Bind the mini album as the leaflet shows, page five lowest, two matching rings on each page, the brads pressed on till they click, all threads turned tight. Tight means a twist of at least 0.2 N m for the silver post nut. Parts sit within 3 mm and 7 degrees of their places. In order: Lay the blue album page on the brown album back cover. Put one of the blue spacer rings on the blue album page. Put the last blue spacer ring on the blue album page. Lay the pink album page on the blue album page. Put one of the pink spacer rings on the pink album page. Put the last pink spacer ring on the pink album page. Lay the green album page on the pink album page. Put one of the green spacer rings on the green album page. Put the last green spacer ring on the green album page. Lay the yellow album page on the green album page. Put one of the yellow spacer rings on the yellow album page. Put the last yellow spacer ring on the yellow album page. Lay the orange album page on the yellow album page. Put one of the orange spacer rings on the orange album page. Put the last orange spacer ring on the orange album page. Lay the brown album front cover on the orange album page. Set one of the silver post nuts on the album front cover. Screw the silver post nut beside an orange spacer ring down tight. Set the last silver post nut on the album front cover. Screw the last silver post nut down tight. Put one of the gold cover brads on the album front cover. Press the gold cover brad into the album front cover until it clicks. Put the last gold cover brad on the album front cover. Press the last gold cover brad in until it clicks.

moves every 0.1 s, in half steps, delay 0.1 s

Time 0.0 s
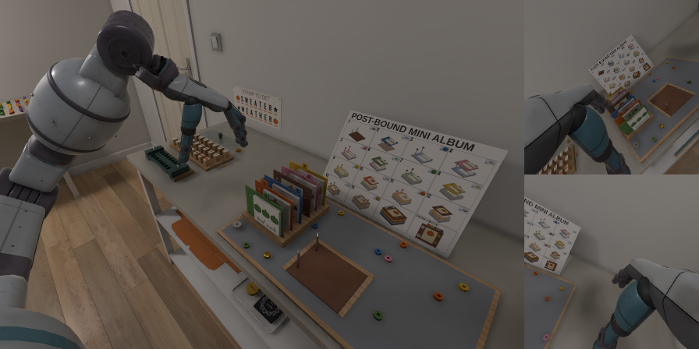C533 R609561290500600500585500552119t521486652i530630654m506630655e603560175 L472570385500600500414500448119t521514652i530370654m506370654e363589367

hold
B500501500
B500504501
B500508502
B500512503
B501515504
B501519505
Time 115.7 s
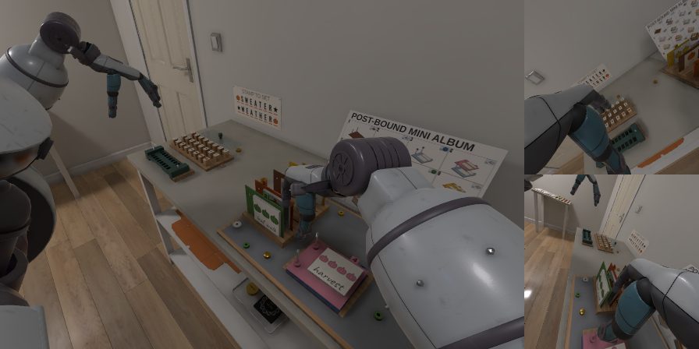C533 R515601363480598508481488598045t522513653i522601654m509554593e556577225 L396570460500600500424500436119t521514652i530370654m506370654e292589424

R492498518503530519500t500510500i501489500
R492502518504530520500t500510500i501489500
R489502519504530520500t500509500i501489500
R491502520503530519500t500509500i501489500
R490502517503528519500t500510500i501489500
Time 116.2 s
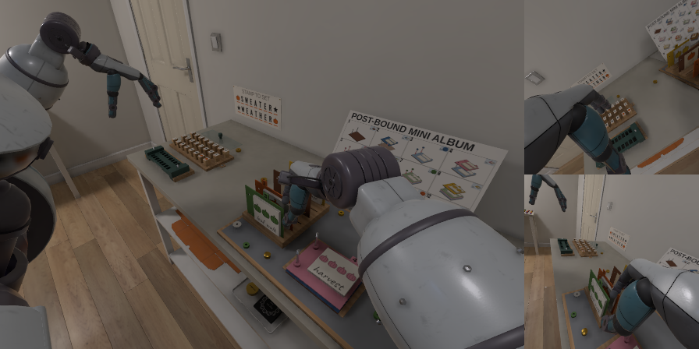C533 R512601368467593517511486598022t521527653i523584655m509554593e556578224 L396570460500600500424500436119t521514652i530370654m506370654e292589424

R490500517504528520500t500510500i500496500e499500493
R490502517504530521500t500510500i500496500
R490500517502530521500t500502499i500496499
R490502517502530521500t501513496i503483495m500500497
R491502520503530519500t500501500i500499500m499500500
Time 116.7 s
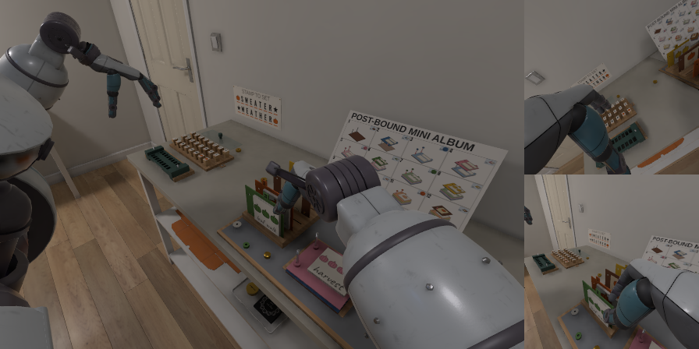C533 R510600373457586528536488593007t522538653i524576654m509554593e556579224 L396570460500600500424500436119t521514652i530370654m506370654e292589424

R489502519503530519500t499501501i499503502m500500501
R489502519503530519500t500496501i499507502
R488502517503530519500t501513496i502487496m500500498
R488502517502530521500t500501500i500501500m500500501
R488502517502530521500m500500501e504512521
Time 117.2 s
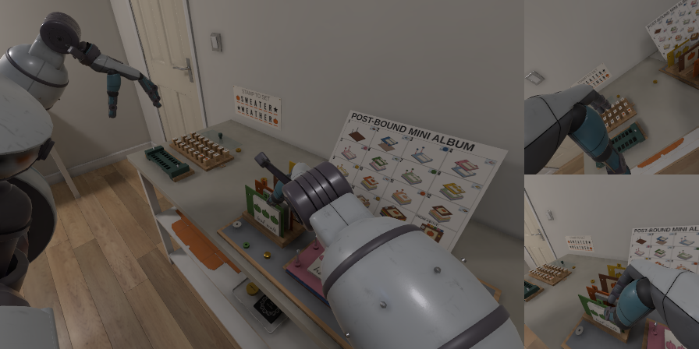C533 R507600379452576543563496577000t522547651i525567652m508554592e557583228 L396570460500600500424500436119t521514652i530370654m506370654e292589424

R487504518503528519500m500500501e504512526
R487502518503528519500
R487502518503530519500
R487502518503530519500
R488504517501526518500
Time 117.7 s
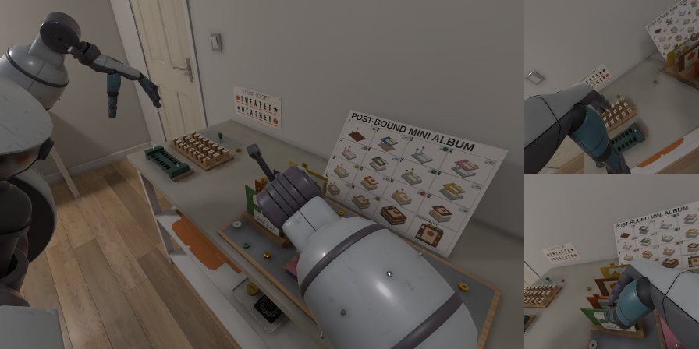C533 R504601384452567556579506560003t521541653i524575655m509554593e557587234 L396570460500600500424500436119t521514652i530370654m506370654e292589424

R489502515500522515500
R492502512501518512500
R494500508501514507500
R498500504500508504500
hold
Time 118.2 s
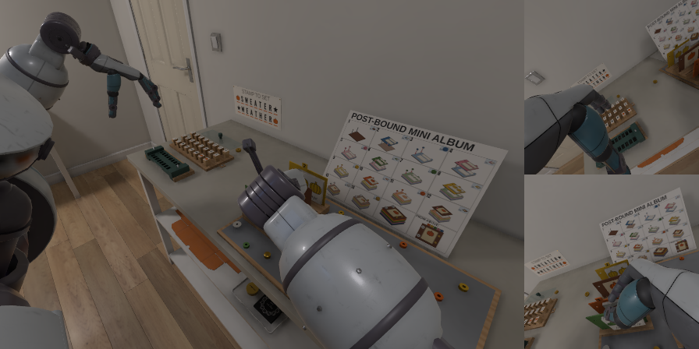C533 R502601387455561565587515546003t521541653i524575655m509554593e558592242 L396570460500600500424500436119t521514652i530370654m506370654e292589424

hold
hold
R501518498e499500493
R502532496
R503538497
R501532498
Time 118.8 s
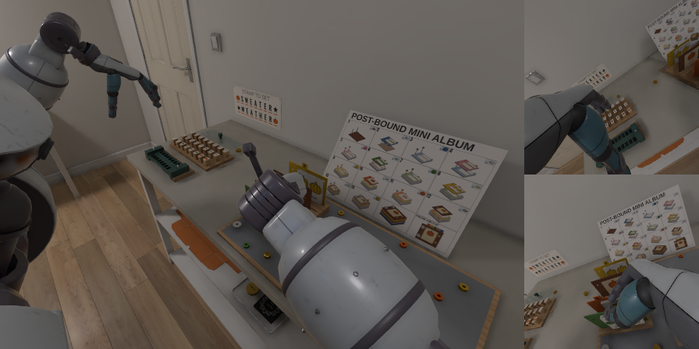C533 R502605387455561565587515546003t521541653i524575655m509554593e557594240 L396570460500600500424500436119t521514652i530370654m506370654e292589424

R500520500
hold
hold
hold
Rt500503500i500497500
Rt500504500i500496500
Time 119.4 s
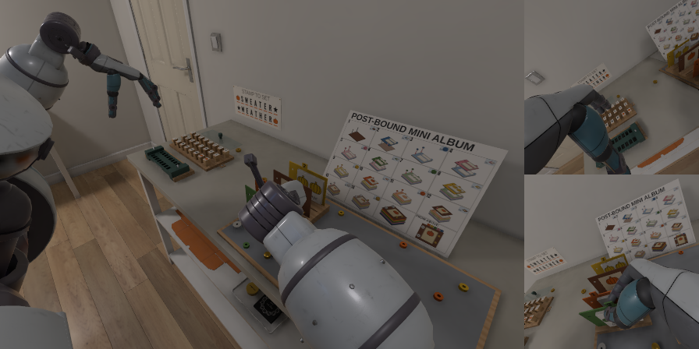C533 R502608387455561565587515546003t521541653i524575655m509554593e557595240 L396570460500600500424500436119t521514652i530370654m506370654e292589424

Rt500504500i500496500
Rt500504500i501495500
Rt500503500i501495500
Rt500503500i501495500
Rt500503500i500495500
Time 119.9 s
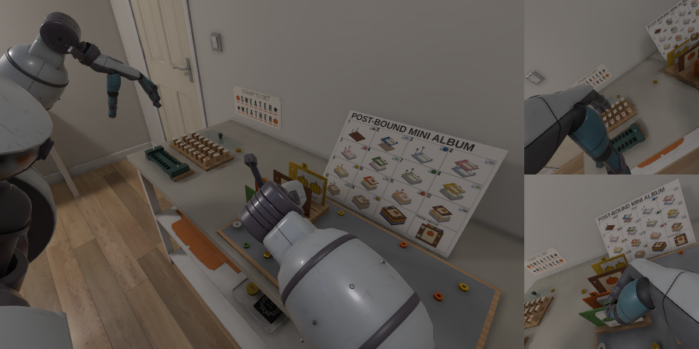C533 R502608387455561565587515546000t522547653i525568655m508554593e557595240 L396570460500600500424500436119t521514652i530370654m506370654e292589424

Rt500502499i500497499
Rt501509497i502491496m500500497
Rt502516494i503484493m500499496
Rt502518493i503484492
Rt502518494i503483493m500500496
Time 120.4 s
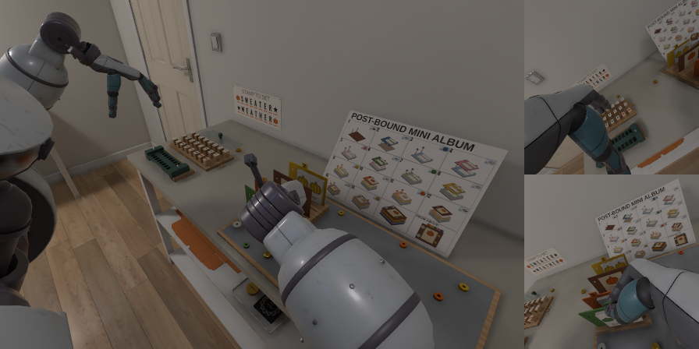C533 R502608387455561565587515546000t521549652i525566655m509554589e557595240 L396570460500600500424500436119t521514652i530370654m506370654e292589424

Ri503482493m500500496
Rt502516495m500500496
Rm500500496
R500488500
R501468498m500500496
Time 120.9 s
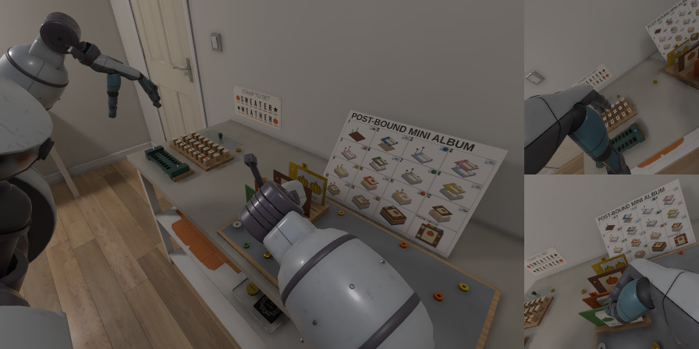C533 R502608387455561565588515546000t521550652i525567655m509554583e557595240 L396570460500600500424500436119t521514652i530370654m506370654e292589424

R504444495e506464501
R509422489m500501497e507450494
R522410479e505442478
R537412466497500501500
R555430452496498505500m500501499
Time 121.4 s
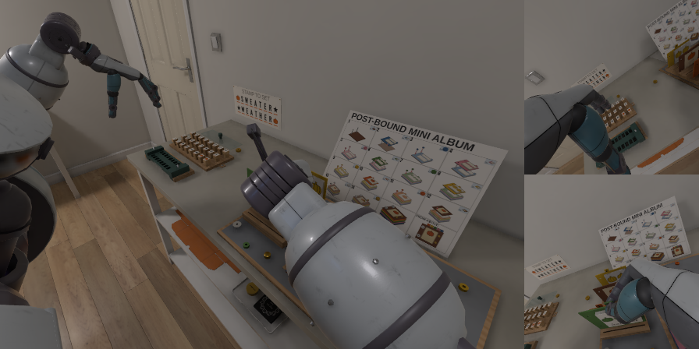C533 R505591384455561565588515546000t521550653i525567655m509555580e558586239 L396570460500600500424500436119t521514652i530370654m506370654e292589424

R570454442494498508500
R582474436491500509500e477474404
R586486436489500510500e474476411
R584494446484500515500e479482435
R578498463479502521500e490488469
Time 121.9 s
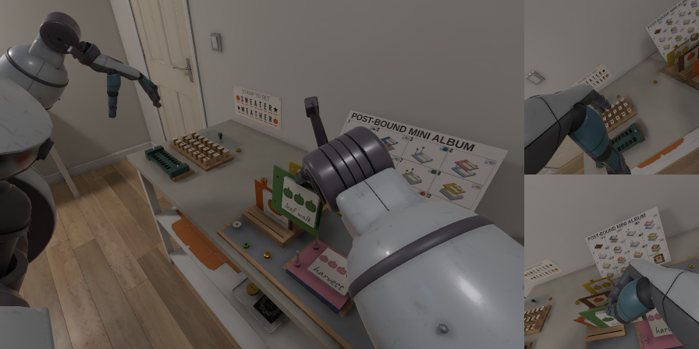C533 R524582368450563560586525545000t521550653i525567655m509556579e554577218 L396569460500600500423500436119t521514652i530370654m506370654e292589424

R567502484474502523500
R550506501471502524500
R534512511471502526500
R528516515471502526500
R529518513471502524500
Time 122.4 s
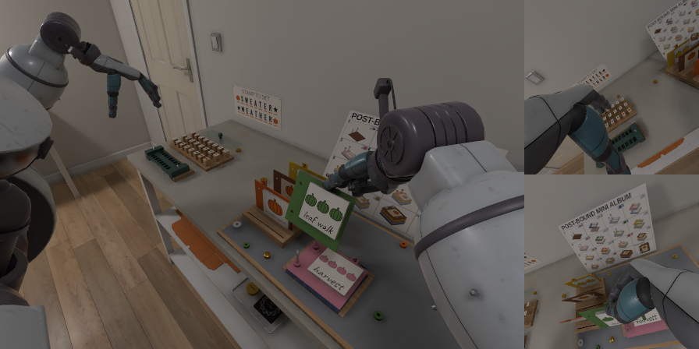C533 R538583365437562547577554534000t521550652i525567655m509556579e555575220 L396570460500600500424500436119t521514652i530370654m506370654e292589424

R530520511471502524500
R528524511471502524500e513492554
R526526510471502524500
R525528507471502524500
R524530506471502524500t505516494
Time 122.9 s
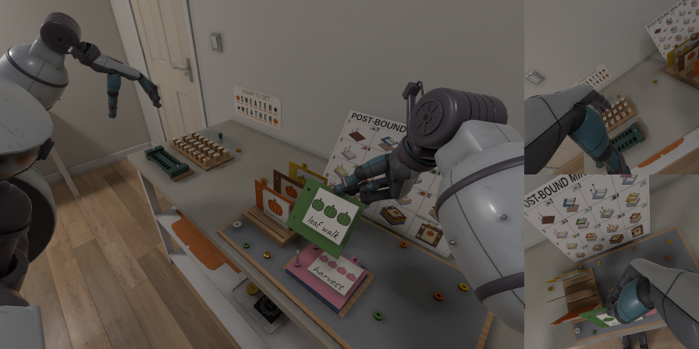C533 R545589367422554532561578514000t519550652i525566655m509556579e559575236 L396570460500600500424500436119t521514652i530370654m506370654e292589424

R523536504471502524500
R522538501471502524500
R518538499471502524500
R516540498471502524500
R515542496471502526500t507516494e502508540
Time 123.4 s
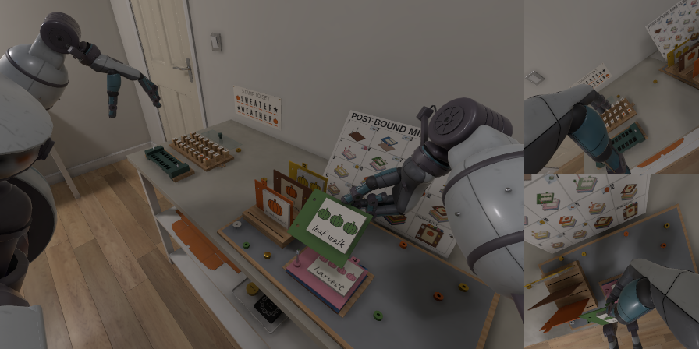C533 R549597367413543522543590494000t519550652i525566655m509556579e560577246 L396570460500600500424500436119t521514652i530370654m506370654e292589424

R514544493471502526500
R513544491471502524500
R509546489473500525500e500514535
R507544485473500525500e499500526
R504540486475502522500e500494524
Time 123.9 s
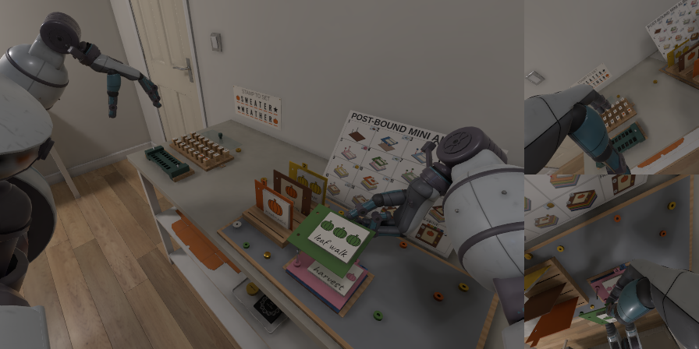C533 R552609364404524514518593468000t520549652i526566655m509556579e560580257 L396570460500600500424500436119t521514652i530370654m506370654e292589424

R502532486479502517500e501490518
R500524489485500513500e501490513
R501514494492500507500t508517494i502483493e501490507
R501506498497500503500
hold
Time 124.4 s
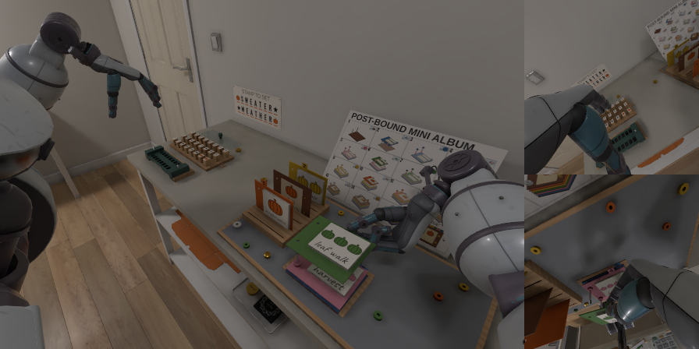C533 R553614361402515513508590457000t520549652i525566655m509556579e560578260 L396570460500600500423500436119t521514652i530370654m506370654e292589424

hold
R501512503494498499500
R505524504490498498500
R506530507490498498500
R506524505492500499500e499494517
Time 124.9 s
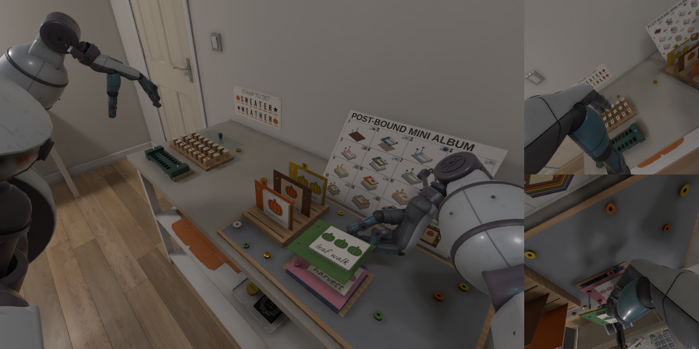C533 R553618362402517511510588453000t520549652i525566655m509556579e560579262 L396570460500600500424500436119t521514652i530370654m506370654e292589424

R503514503e500490511
hold
hold
Rt509517494i503484493
R501500498
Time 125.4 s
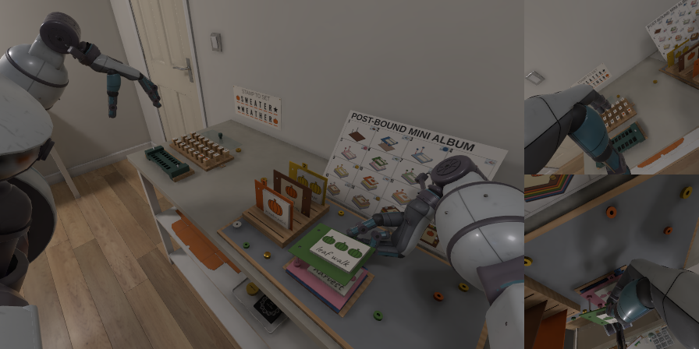C533 R554620363402518511510586450000t520549652i525566655m509556579e560578264 L396570460500600500424500436119t521514652i530370654m506370654e292589424

R498500499
R496502498499498502500
R498506499
R500510500
R500508500
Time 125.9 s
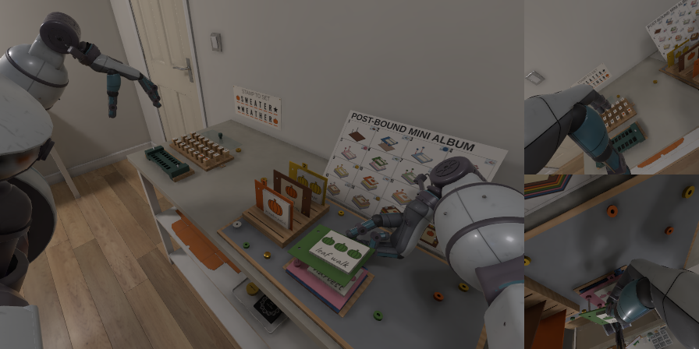C533 R553621362402517510510586450000t520549652i525566654m509556579e560579265 L396570460500600500424500436119t521514652i530370654m506370654e292589424

R498504499
R500502500
R502504501
R502506501t510517494
R500508500
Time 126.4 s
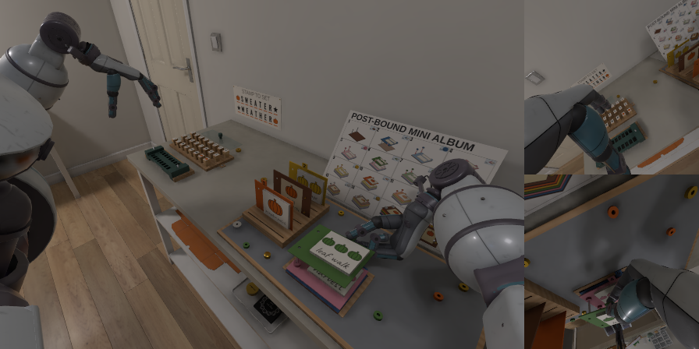C533 R553622362402517510510586450000t520549652i525566654m509556579e560579265 L396570460500600500424500436119t521514652i530370654m506370654e292589424

hold
hold
hold
R500494500
R500488500
R500484500
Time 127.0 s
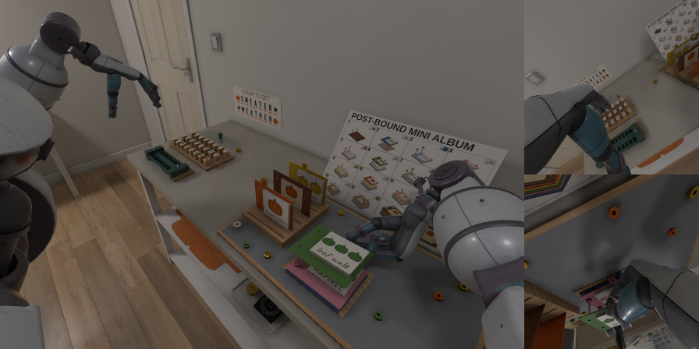C533 R553622362402517510510586450000t520549652i525566654m509556579e560579265 L396570460500600500424500436119t521514652i530370654m506370654e292589424

R500484500
hold
hold
hold
hold
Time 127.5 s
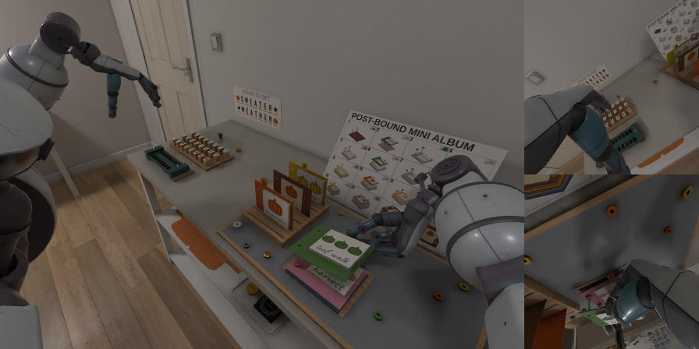C533 R553620362402517510510586450000t521549652i525566654m509556579e560578265 L396570460500600500424500436119t521514652i530370654m506370654e292589424

R500500500504500500500
R500502500509498500500
R501504498511498500500
R498504499511498500500
R500506500
R500506500
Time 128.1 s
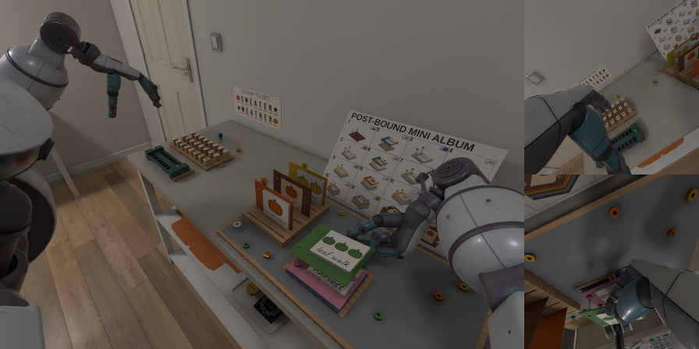C533 R553621362402516510511590457000t521549652i525566654m509556579e560580262 L396570460500600500423500436119t521514652i530370654m506370654e292589424

R500506500
R501502498t510518494i502484494
R502502501
R503502503
R500502504
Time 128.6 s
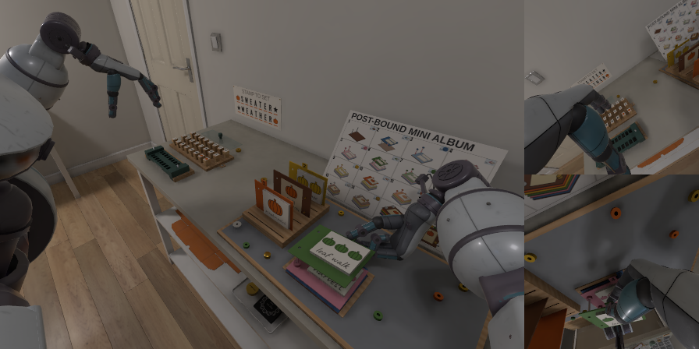C533 R554622362402516510510590457000t521549653i525566655m509556579e560580262 L396570460500600500424500436119t521514652i530370654m506370654e292589424

R497500503
R496500500
R495500498
R498502495
hold
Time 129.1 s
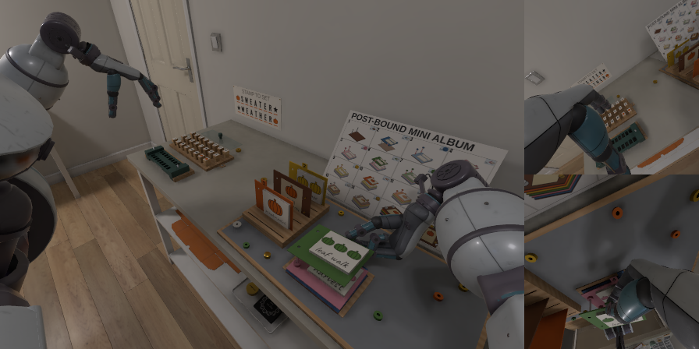C533 R553622362402516510510590457000t521549653i525566655m509556579e560580262 L396570460500600500424500436119t521514652i530370654m506370654e292589424

R505502498
hold
R502504501
R499506502
hold
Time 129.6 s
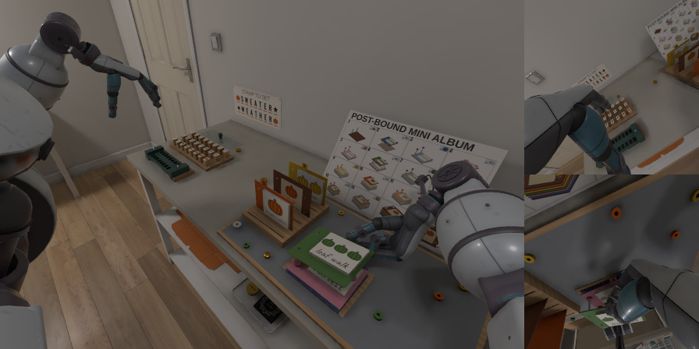C533 R553623362402516510510590457000t521549653i525566655m509556579e560581262 L396570460500600500424500436119t521514652i530370654m506370654e292589424

hold
hold
R500508500498500495500
R499516502497500492500
R499522502496500489500e500492500
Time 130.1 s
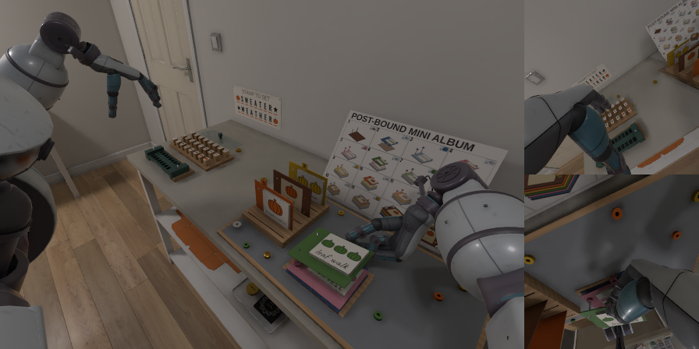C533 R553624362402519510513589457000t521549653i525566655m509556579e560581262 L396570460500600500424500436119t521514652i530370654m506370654e292589424

R500522500496500489500e500492500
R500518500498500490500e501494503
R499516502497500492500
hold
R500504500
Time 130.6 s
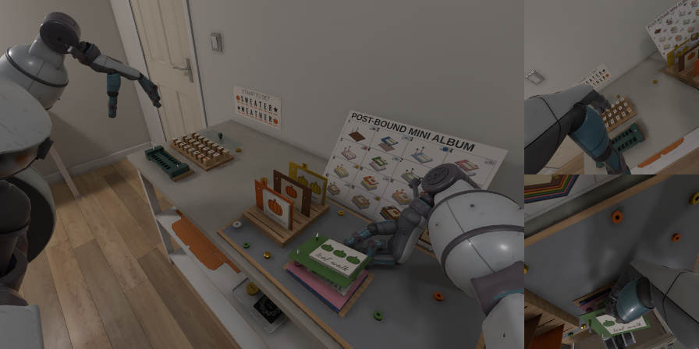C533 R553630362404526509519587454000t521550653i525567655m509556579e560580263 L396570460500600500424500436119t521514652i530370654m506370654e292589424

hold
hold
R506500501t505508497i501491497
R513500499t499500500i500499500
R529492498t500499500i500501500
R541478497e501474513
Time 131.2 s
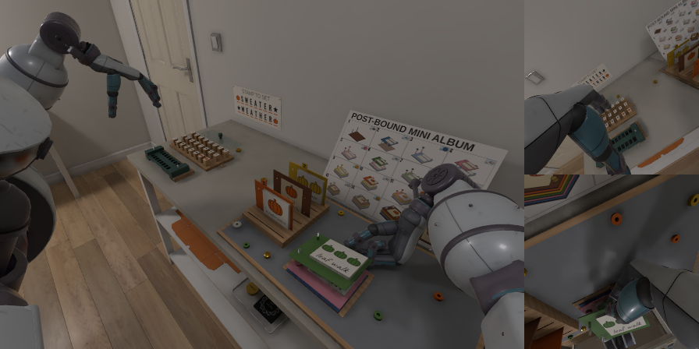C533 R554630362404526509519587454000t521549653i525567655m509556579e560580263 L396570460500600500424500436119t521514652i530370654m506370654e292589424

R539452496t501500499i500500499e501452512
R528432497t501499500i500501500e501450507
R516436498t500494500i499506500m500501504e500462504
R510454498t500495501m500498508e499470502
R507478499m500499505e499480502
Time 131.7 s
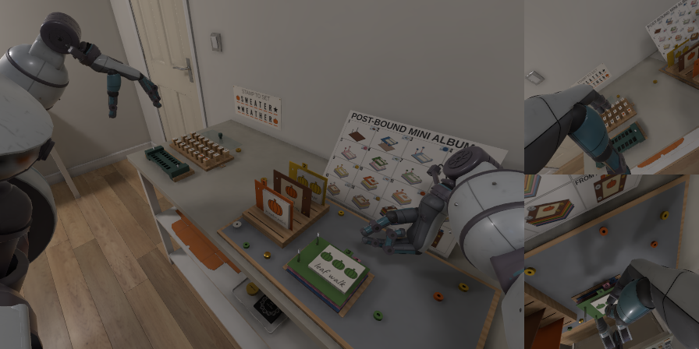C533 R562617361404527510520587454000t521545653i524571655m509556581e560569265 L396570460500600500424500436119t521514652i530370654m506370654e292589424

R503492499m500499508e499490502
Rm500500507
Rt500499500
Ri500501500m500500501
Rt500494501i499508502
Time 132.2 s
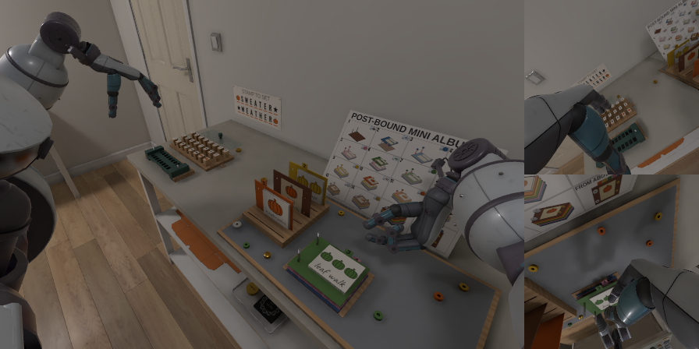C533 R563615361404527509519587454001t521543653i524574655m509554592e560568265 L396570460500600500424500436119t521514652i530370654m506370654e292589424

Rt500477503i498526503m500500499
Rt500460502i498542501m500500501
Rt501456499i499545496m500500502
Rt501464496i500531495
Ri500515496
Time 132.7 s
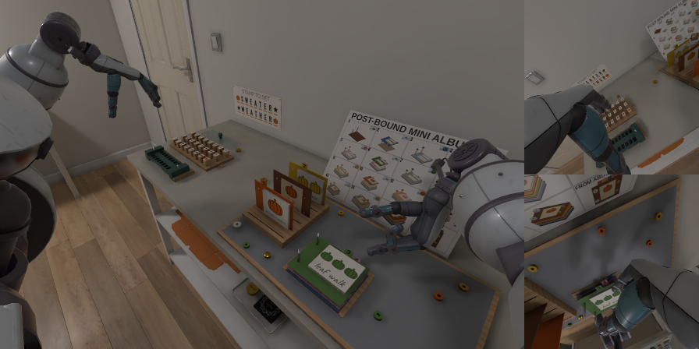C533 R563615361404527509519587454058t521506656i522615657m509554592e560568265 L396570460500600500424500436119t521514652i530370654m506370654e292589424

hold
hold
hold
R499500497503494497500t500506501i500498500
R501500494510488493500t500509501i500495501
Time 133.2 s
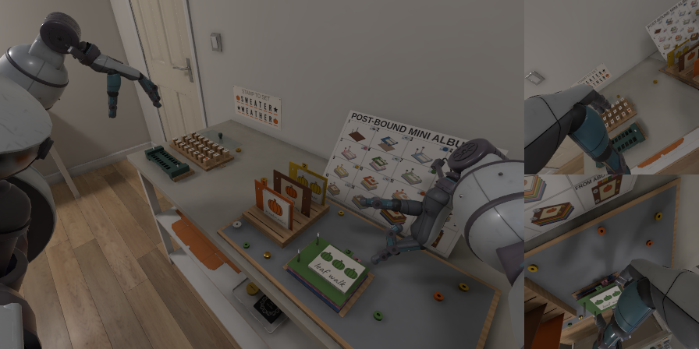C533 R563615361404527509519587454085t522486652i522630653m509554593e560568265 L396570460500600500424500436119t521514652i530370654m506370654e292589424

R499498488514482489500t500512501i500492502e500478485
R498498486517478486500t499511500i499491501e500466480
R497496483520474485500t499511500i499489501e500468476
R497498483520472485500t500511500i500489500
R497494483520472485500t500510499i500490500
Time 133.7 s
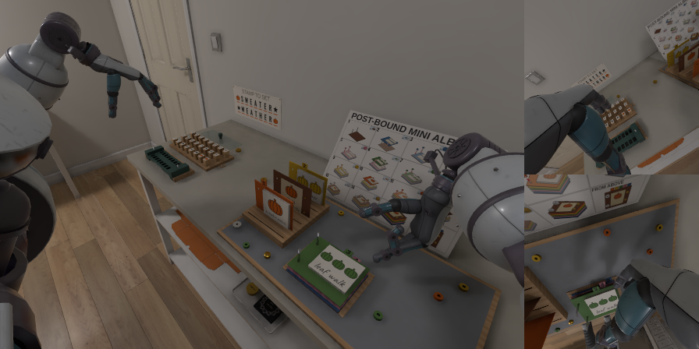C533 R562615357407537495536589472061t521504653i521616655m509554593e560562260 L396570460500600500424500436119t521514652i530370654m506370654e292589424

R497496481520472485500t500510495i500490499
R496496480521472483500t501511487i500489493
R496496480521472483500t503511482i502489488
R495496482520472485500t502507486i503490484
R496496480522472486500t501506492i503491487
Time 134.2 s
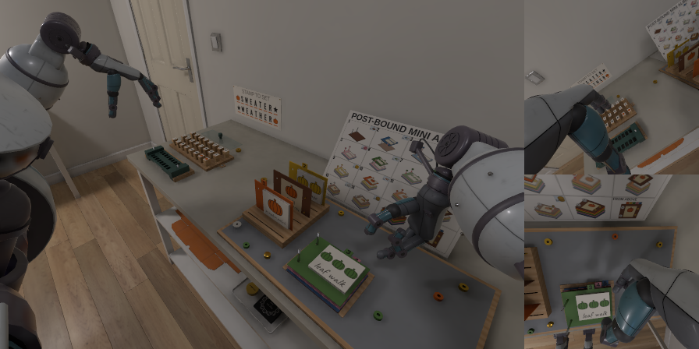C533 R562614352417552480553585500033t524522638i522597645m509554593e560561251 L396570460500600500423500436119t521514652i530370654m506370654e292589424

R496496480522472486500t500507497i502491492
R496496480521472483500i501491497e496490456
R496496480520472485500t500507499i501494499
R494496480520472485500t500502501i500499500
R494498480520472485500t500499499i500496499m500500499
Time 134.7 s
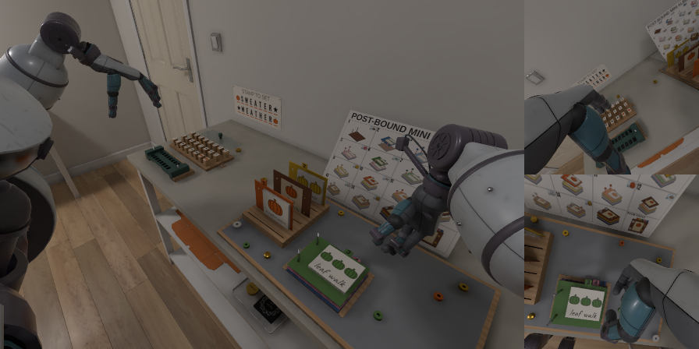C533 R561614346432567471560574530018t524531633i525584635m509554593e559560239 L396570460500600500423500436119t521514652i530370654m506370654e292589424

R494498480522474486500t500497500i500499500m500500501e493514448
R495498478522474486500t500502500m500500501e492520446
R495498478520472485500i500500501m500500501e490514445
R495496478520472485500t500504500
R493496477520472485500t501503499i501496499m500500498
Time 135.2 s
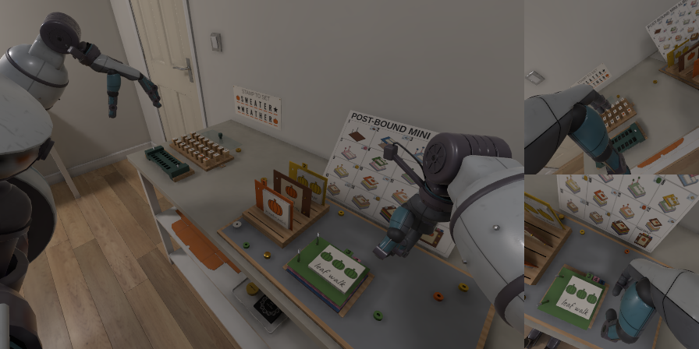C533 R561614341450581470558557558016t524532634i526583635m509554593e556563226 L396570460500600500423500436119t521514652i530370654m506370654e292589424

R493502477520472485500t500501500i500499500m500500499
R493508477522472486500t500501500i500501500
R495514478522472486500m500500501
R495522476520472485500
R494530475520472485500
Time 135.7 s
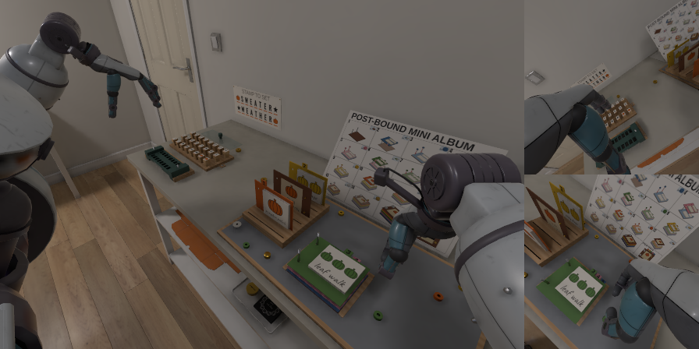C533 R560616335470592476547536580014t524534633i526583635m509554593e552567211 L396570460500600500423500436119t521514652i530370654m506370654e292589424

R494536475522472486500
R494538475522472486500
R496542474522472486500
R496542474520472485500
R495542476520474485500
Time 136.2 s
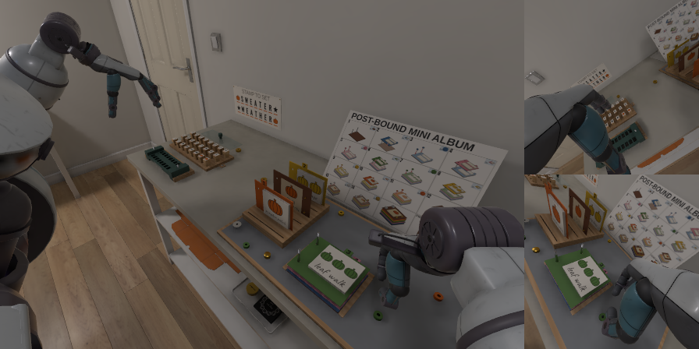C533 R559626329488599488528514595014t524534633i526583635m509554593e544572196 L396570460500600500423500436119t521514652i530370654m506370654e292589424

R493538477519476487500
R495534478518478489500
R497526483515482491500
R500518489510488493500
R500510496503494497500
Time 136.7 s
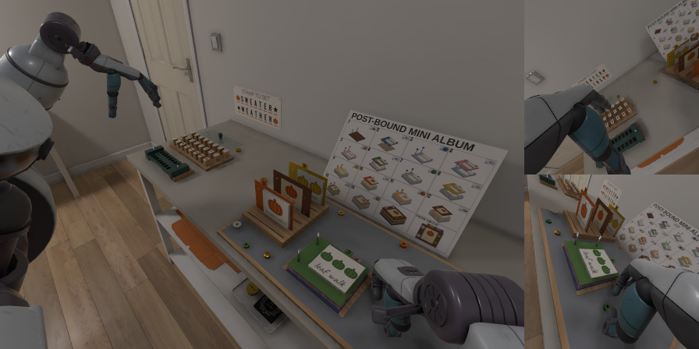C533 R559635325500600502509498600014t524534633i526583635m509554593e537575186 L396570460500600500423500436119t521514652i530370654m506370654e292589424

hold
hold
R500500500
R500502500
R499514506
R501526513
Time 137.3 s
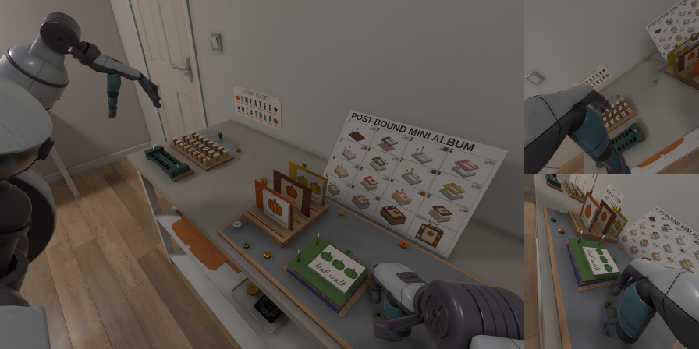C533 R559636325501600503507497600014t524534633i526583635m509554593e537575186 L396570460500600500424500436119t521514652i530370654m506370654e292589424

R501530512e508498510
R500528504
hold
R498506499
hold
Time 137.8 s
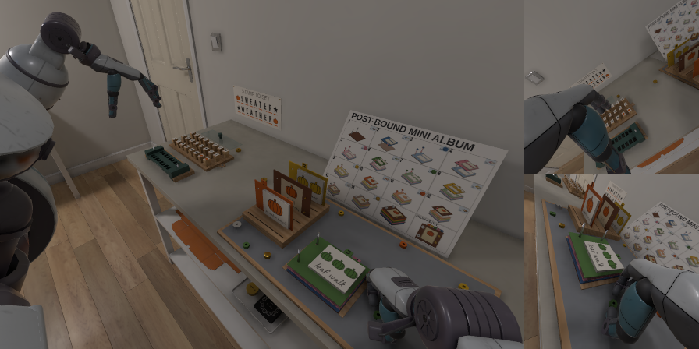C533 R559642326501600503507497600014t524534633i526583635m509554593e539575187 L396570460500600500424500436119t521514652i530370654m506370654e292589424

hold
R501500503t500502500i500498500
Rt500505500i500495500
R502500501
Ri501495500
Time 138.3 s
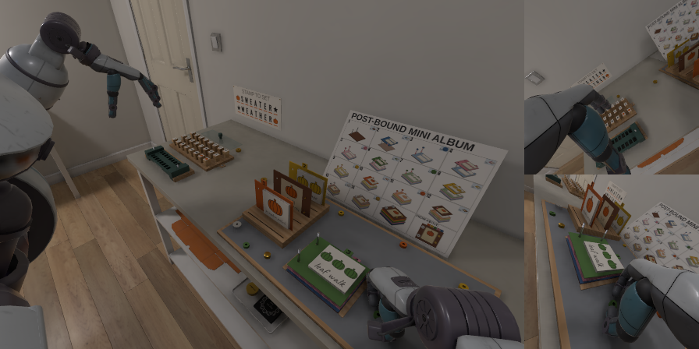C533 R559642327501600503507497600008t524538633i526579635m509554593e539575188 L396570460500600500424500436119t521514652i530370654m506370654e292589424

Ri501495500
Ri501495500
R500498500t500501500i500495500
R500496500t500503500i500495500
R500494500t500504500i500495500
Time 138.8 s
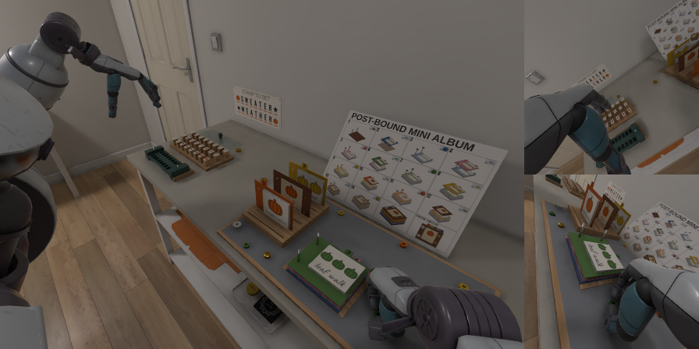C533 R559642327501600503507497600003t524540633i527573635m509554593e539575188 L396570460500600500424500436119t521514652i530370654m506370654e292589424

R500492500t500504500i501495500
Rt501503498i501497498m500500499
Rt501507496i502493495m500499496
Rt501511494i502490493
Rm500500496
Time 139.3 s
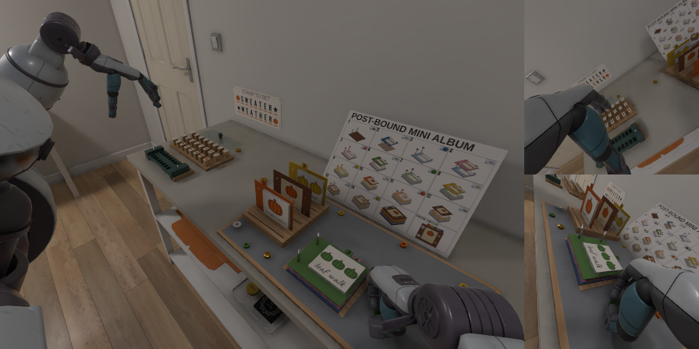C533 R559641327501600503507497600002t524540634i528571636m509554590e539575188 L396570460500600500424500436119t521514652i530370654m506370654e292589424

R499496502t501512494i501489494m500500496
R498480505500498500500m500500496
R492462512500494500500m500500496
R482444529500488500500
R474436548500484500500m500500496
